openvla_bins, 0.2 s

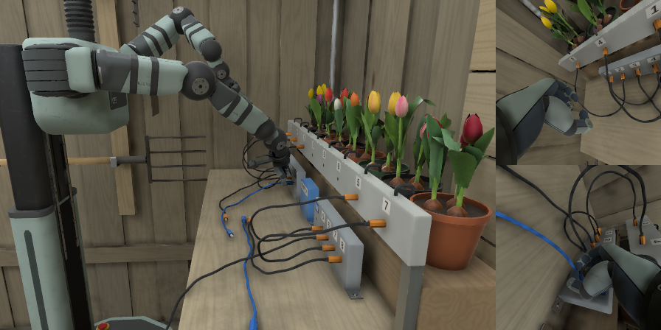R 122 66 1120, 31 92 24, 1 -25 97, 0, tips 15 31 90, 16 45 92, 5 36 60, -9 34 53. L -14 -155 1226, 1 97 26, -73 18 -66, 12, tips 14 -22 90, 14 -57 91, 6 -37 63, -8 -34 55. Base. Camera 1198, -1 -97 -26

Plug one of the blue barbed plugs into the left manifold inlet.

133 127 127 128 128 128 1 128 128 128 128 128 128 128 128 127 128 128 127 128 128 128 128 128 128 39 128 128 128 128 128 128 128 128 128 128 128 128 128 128 128
